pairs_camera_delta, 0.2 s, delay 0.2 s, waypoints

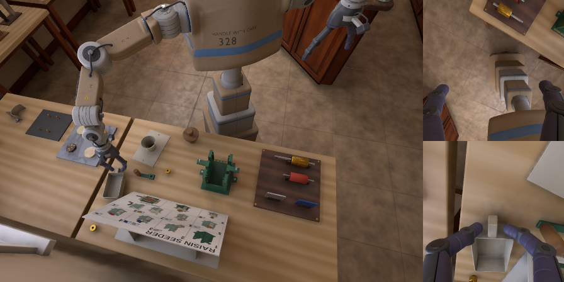R -420 123 961, 4 68 73, 100 -1 -4, 29, tips 0 -23 146, 0 22 146. L 367 -286 685, 4 47 88, -96 27 -10, 126, tips 0 75 146, 0 -74 147. Base. Camera 913, -4 -47 -88

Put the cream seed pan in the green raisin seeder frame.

R: position x=+0 y=+6 z=+10 rotation rx=-0.1 ry=-0.1 rz=-0.6 grip=+1 thumb thumb_x=+0 thumb_y=+0 thumb_z=+0 index index_x=+0 index_y=+0 index_z=+0 | L: position x=+0 y=-1 z=+0 rotation rx=-0.1 ry=+0.0 rz=+0.0 | base forward=+0 left=+0 turn_left=+0.0
